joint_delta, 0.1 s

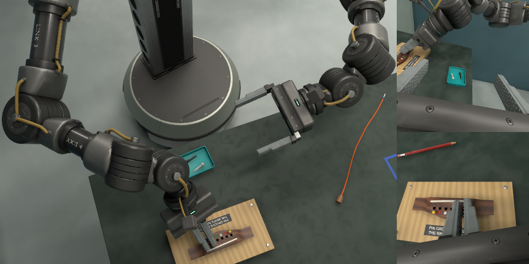R joints 58 42 -52 91 -55 -45 -80, 712 -315 45, 73 4 -68, 6 -100 0, 6. L joints 63 12 -58 74 -53 25 -135, 557 -111 135, -17 -96 -21, -98 18 0, 110. Torso joints 692. Camera 745 -363 868, -30 19 -94, 52 86 0

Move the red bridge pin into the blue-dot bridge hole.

R501500500501498500501515 L500500500501500500500500
